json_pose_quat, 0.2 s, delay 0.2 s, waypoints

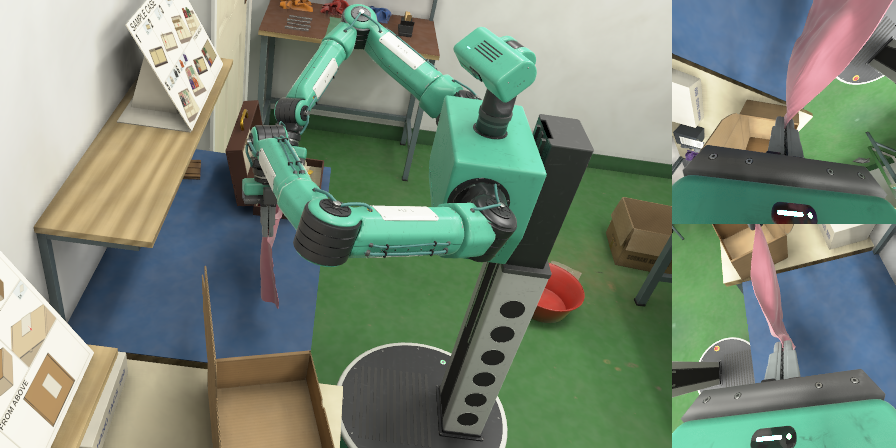R 536 -24 1037, 5 61 -79, 100 -5 2, 2. L 532 186 1071, -9 31 -95, -96 -28 0, 2. Base. Camera 417 1350 2007, -3 -79 -61, -99 -6 13
{"right": {"position": [0.536, -0.024, 1.037], "rotation": [0.216, -0.683, -0.654, -0.241], "gripper": 0.002}, "left": {"position": [0.532, 0.186, 1.071], "rotation": [0.098, -0.791, 0.590, 0.130], "gripper": 0.002}, "base": [0.000, 0.000, 0.000]}

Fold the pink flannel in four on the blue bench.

{"right": {"position": [0.531, -0.025, 1.043], "rotation": [0.187, -0.688, -0.671, -0.207], "gripper": 0.003}, "left": {"position": [0.529, 0.189, 1.066], "rotation": [0.107, -0.764, 0.624, 0.125], "gripper": 0.004}}
